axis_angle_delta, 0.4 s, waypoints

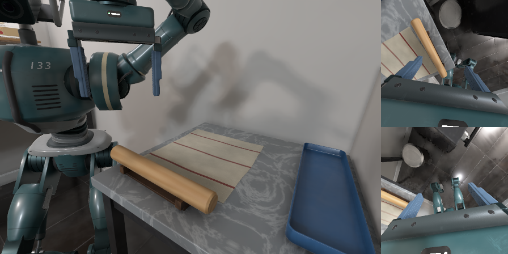R 413 -54 288, 0 0 -100, 0 -100 0, 110. L 357 292 247, 0 0 -100, 8 -100 0, 103. Base. Camera 691 342 294, -92 20 -33, 20 98 3

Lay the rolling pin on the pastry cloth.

left position: -2.1 1.7 -5.1; rotation: 0.00 0.00 1.00 15.5; gripper: 9.0
base: 0.0 0.0 0.0
